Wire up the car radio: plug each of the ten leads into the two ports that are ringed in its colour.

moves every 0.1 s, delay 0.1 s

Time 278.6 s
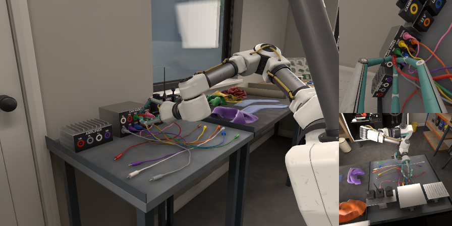C515 R471567480430528565520596481005t500483699i505502699m496502699e591509476

hold
R499501500500499501500
Re502499500
hold
hold
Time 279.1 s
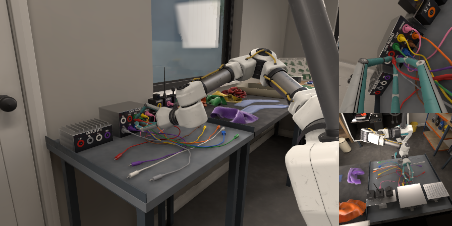C515 R468572481427528563520596482005t500483699i505503699m496503699e589511477

hold
hold
R495501502502501501500
R491502505503501502500
R489503507
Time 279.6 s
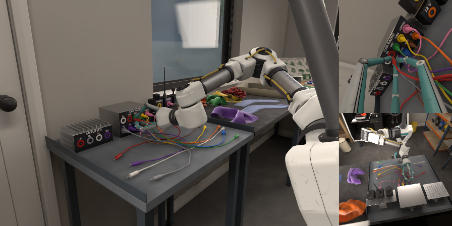C515 R467572481427526564520596482005t500483699i505503699m496503699e589511476

R490501507
R493498505501500501500
R494498504
R495499503
R496499503
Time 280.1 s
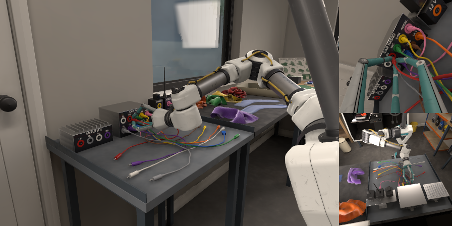C515 R463572484427524564518597484005t500483699i505503699m496503699e586514477

R496499502
R496498503
R494499505
R493499506
hold
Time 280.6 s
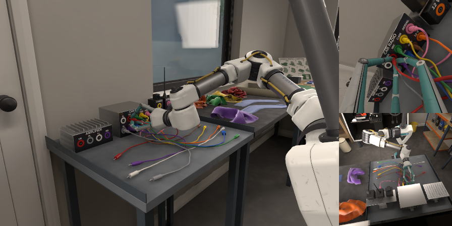C515 R462572486427524564518597484005t500484698i504504699m496503699e585514477

hold
R498500502
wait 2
R497501504t500519494i477485488m524485488
R495501506t500521492i474483485m527484485
R494501507t500522492i473483485m527483485
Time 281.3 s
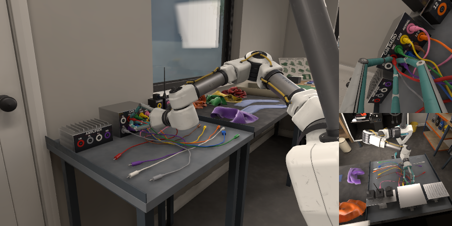C515 R461572486427524564518597485004t500485698i504504699m496503699e585515477

R493501508e498502501
Rt500520493e498500500
hold
R495501506
hold
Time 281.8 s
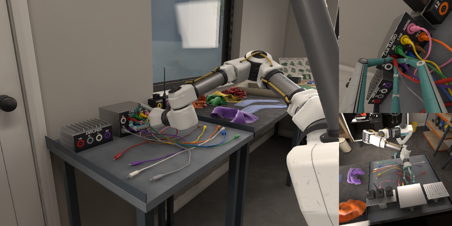C515 R460572487427524564518597485004t500487697i504505699m496504699e584514477

hold
R498500502t500517495i477483487m524484487
R501498498499501499500t500509498i490491494m511492494
R502496499497500497500t500500502i505500500m495501500
R503494499496499496500t500497503i511503501m489504501
